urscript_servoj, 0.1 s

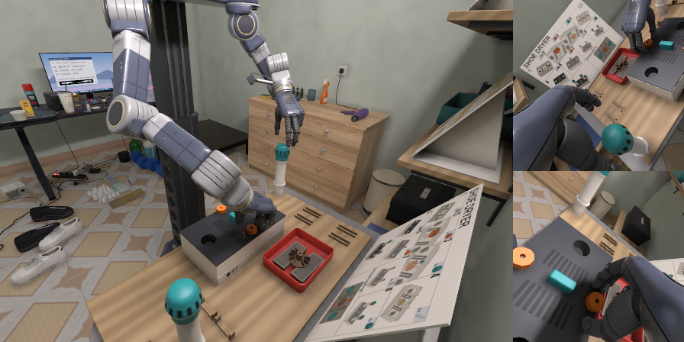R joints 27 46 -43 42 67 -82 -95, 541 -191 103, -1 0 -100, 0 100 0, 44, tips 15 17 124, 23 76 125, 7 76 125, -10 40 66, -21 39 59. L joints 60 36 -94 120 23 -78 25, 410 89 240, 0 0 -100, -91 42 0, 88, tips 15 4 125, 24 -98 126, 7 -98 125, -10 -40 66, -21 -39 59. Torso joints 763. Base. Camera 864 -536 529, -59 65 -48, 73 69 4
servoj([0.4745, 0.8021, -0.7509, 0.7319, 1.1723, -1.4390, -1.6585]) # right
rq_move(139) # right
set_thumb([0.015, 0.017, 0.124]) # right
set_index([0.023, 0.076, 0.125]) # right
set_middle([0.007, 0.076, 0.125]) # right
set_ring([-0.010, 0.040, 0.066]) # right
set_little([-0.021, 0.039, 0.059]) # right
servoj([1.0444, 0.6318, -1.6404, 2.0974, 0.4048, -1.3630, 0.4435]) # left
rq_move(22) # left
set_thumb([0.015, 0.004, 0.125]) # left
set_index([0.024, -0.098, 0.126]) # left
set_middle([0.007, -0.098, 0.125]) # left
set_ring([-0.010, -0.040, 0.066]) # left
set_little([-0.021, -0.039, 0.059]) # left
set_torso([0.763])
set_base([0.000, 0.000, 0.0000])

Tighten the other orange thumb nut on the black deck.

servoj([0.4807, 0.7951, -0.7670, 0.7499, 1.1789, -1.4298, -1.6491]) # right
rq_move(138) # right
set_thumb([0.014, 0.018, 0.124]) # right
servoj([1.0473, 0.6308, -1.6440, 2.0967, 0.4031, -1.3605, 0.4430]) # left
set_index([0.024, -0.099, 0.126]) # left
set_ring([-0.010, -0.040, 0.065]) # left
set_little([-0.021, -0.039, 0.058]) # left
set_base([0.000, 0.000, 0.0001])
